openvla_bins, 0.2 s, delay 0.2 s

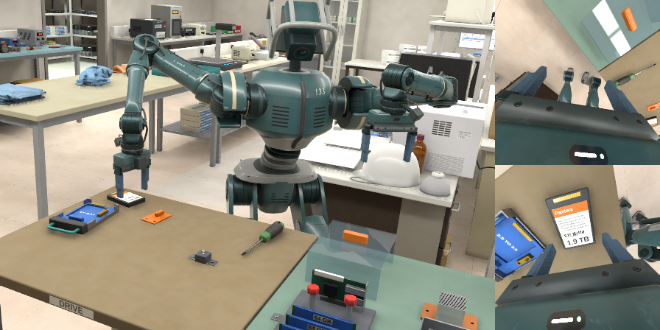R -353 76 1625, -6 95 30, 59 -21 78, 88. L 360 -21 1376, -6 95 31, -98 0 -21, 110. Base. Camera 640, 6 -95 -31

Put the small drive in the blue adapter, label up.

128 135 130 128 128 128 203 128 128 128 128 128 128 255 128 128 128
